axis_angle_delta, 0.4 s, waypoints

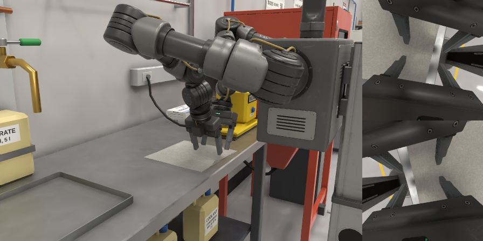R 338 0 55, 1 34 -94, 100 -4 0, 82. L 341 53 54, -1 -34 -94, -100 4 0, 82. Camera -139 979 405, 52 -82 -24, -85 -53 0

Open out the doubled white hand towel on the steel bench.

right position: 0.1 -0.1 -2.3; rotation: 0.05 0.09 -0.99 0.5
left position: 0.1 0.2 -3.8; rotation: -0.06 1.00 -0.01 1.1
